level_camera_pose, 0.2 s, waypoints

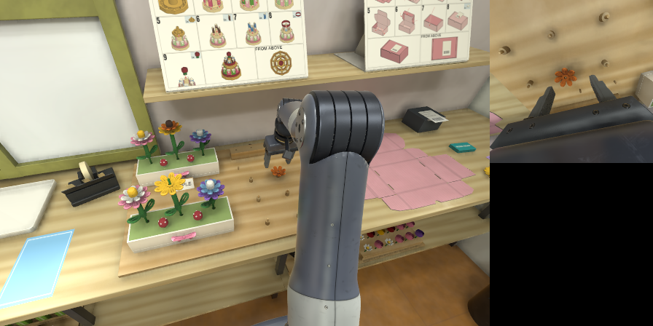R 114 535 615, -6 98 19, -96 -1 -27, 71. Base. Head -14 41. Camera 634, 0 66 75, 100 0 0
R529634404494598519404499473071 B500500500 E500500

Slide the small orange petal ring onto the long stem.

R531635405494598519404499473071
